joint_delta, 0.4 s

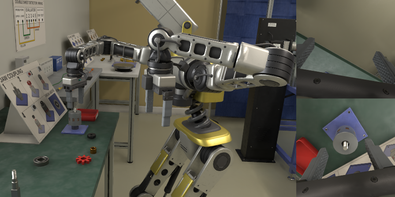R joints 100 49 -100 104 -84 87 -81, 439 -211 920, -1 0 -100, 70 72 0, 70. L joints 7 107 15 124 117 -98 37, 294 348 1044, 0 0 -100, 0 100 0, 110. Torso joints 355. Base. Camera 622 1091 1322, -36 -89 -28, -93 36 5

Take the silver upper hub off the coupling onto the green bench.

R453502480493455455493500 B500500500
